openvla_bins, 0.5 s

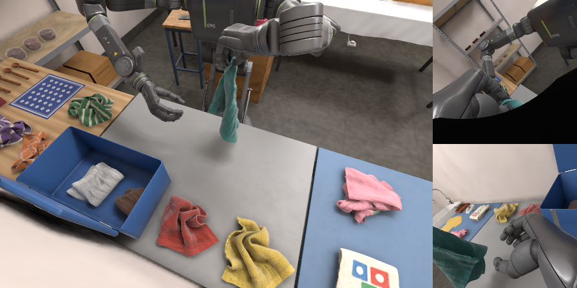R -125 -127 693, 91 26 31, -6 84 -54, 33, tips 15 23 124, 21 71 125, 4 71 125, -13 71 122, -27 73 110. L 40 -222 540, -24 30 92, 66 75 -8, 0, tips 14 -39 125, 20 -52 126, 5 -51 126, -13 -48 121, -27 -49 109. Base. Camera 1514, 0 -54 -84

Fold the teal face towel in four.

127 129 128 128 126 125 87 128 128 128 128 128 128 128 128 128 128 128 128 128 128 128 126 127 129 128 136 141 0 128 128 128 128 129 128 128 128 128 128 128 128 128 128 128 128 128 128
